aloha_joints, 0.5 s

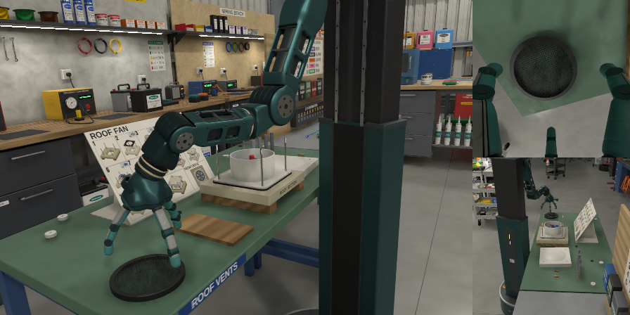R joints -5 21 72 -23 -61 -143, 554 2 880, -2 0 -100, -89 46 1, 148, tips 0 -91 149, 79 46 148, -79 46 148. Torso joints 806. Base. Camera 776 653 1233, -54 -80 -26, -82 57 -6
[-0.083, 0.360, 1.265, -0.401, -1.058, -2.490, 1.00, 0.000, -0.091, 0.149, 0.079, 0.046, 0.148, -0.079, 0.046, 0.148, 0.806, 0.000, 0.000, 0.000]

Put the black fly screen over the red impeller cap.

[-0.050, 0.416, 1.105, -0.426, -0.945, -2.446, 1.00, 0.000, -0.092, 0.149, 0.079, 0.046, 0.148, -0.079, 0.046, 0.148, 0.806, 0.000, 0.000, 0.000]
